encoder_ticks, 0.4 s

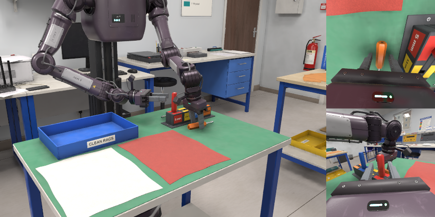R joints 2 34 -69 96 33 17 -155, 418 25 921, 76 64 5, 64 -77 0, 42. L joints 25 0 -27 65 -8 -91 -65, 546 106 817, 3 20 -98, -99 12 0, 48. Torso joints 822. Base. Camera 1391 -730 1264, -76 58 -31, 61 79 1
2070,2431,1266,3144,2425,2240,279,42,2333,2050,1741,2791,1958,1012,1314,48,822,0,0,2048

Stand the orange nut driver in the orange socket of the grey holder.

2070,2431,1267,3144,2425,2240,279,42,2334,2049,1741,2789,1958,1010,1314,8,822,0,0,2048
